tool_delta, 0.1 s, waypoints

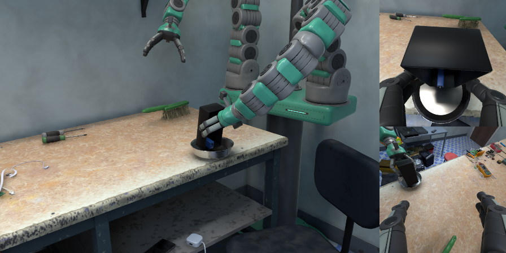R -103 175 1434, -16 69 -71, -97 -24 -1, 126, tips 0 -75 146, 12 74 147, -12 74 147. L 69 393 1177, -49 58 65, 79 -1 61, 69, tips 0 45 145, 12 -41 147, -12 -41 147. Camera 491, -1 31 95, 100 3 0

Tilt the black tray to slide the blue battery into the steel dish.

R500500500500500500500 L488499496500526500485t500482498i500516498m500516498
